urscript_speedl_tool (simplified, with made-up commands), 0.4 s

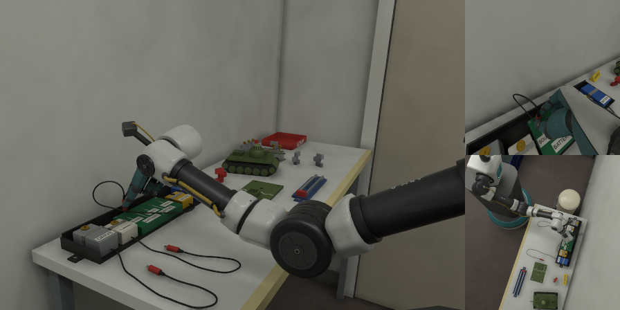R -234 340 782, -53 84 -10, -19 0 98, 0, tips 15 37 124, 16 58 125, 6 45 63, -10 43 56, -22 42 51. Base. Camera 406, 1 27 96, 100 -3 0

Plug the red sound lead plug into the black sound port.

speedl(in_tool([-0.005, -0.002, 0.010, 0.00, 0.00, 0.00]), a=5)
rq_move(255)
set_thumb([0.000, 0.000, 0.000])
set_index([0.000, 0.000, 0.000])
set_middle([0.000, 0.000, 0.000])
set_ring([0.000, 0.000, 0.000])
set_little([0.000, 0.000, 0.000])
set_base([0.000, 0.000, 0.000])
